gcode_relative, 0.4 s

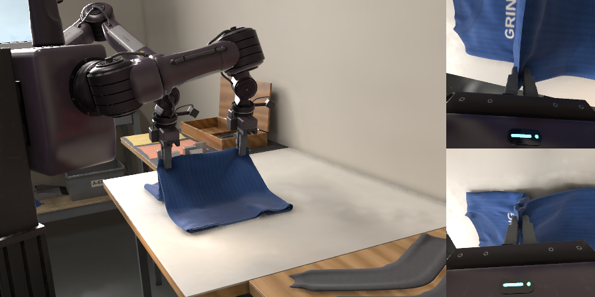R 600 -57 943, 8 22 -97, -36 -90 -23, 6. L 379 32 944, 8 21 -97, -37 -90 -23, 8. Base. Camera -507 -1123 1307, 68 70 -22, 70 -71 -8

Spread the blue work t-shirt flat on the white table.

T1 G91 G1 X12.8 Y31.5 Z28.8 A3.8 B-1.6 C-0.1 S4.3
T2 G91 G1 X12.5 Y31.0 Z28.2 A3.6 B-1.7 C-0.1 S6.4
